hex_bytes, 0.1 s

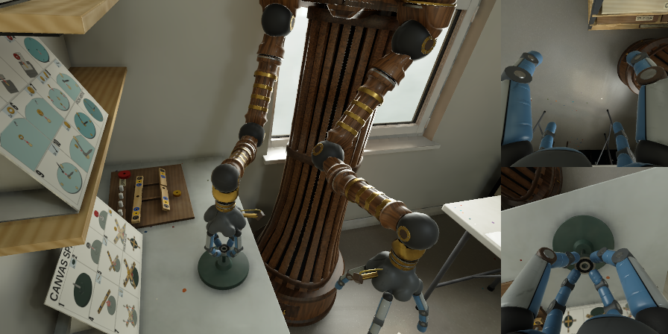R -36 760 668, 0 100 0, -68 0 -74, 33, tips 0 -26 178, 27 1 179, 0 26 179, -26 0 179. L 403 731 467, 0 100 0, -86 0 52, 195, tips 0 110 179, 110 0 179, 0 -110 179, -110 0 179. Base. Camera 869, 4 55 84, 100 -7 0

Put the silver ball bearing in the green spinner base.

7F87F1818800800800E8B800800800800800800800800800800800800800800800800800800000800800800800800800800800800800800800800800800
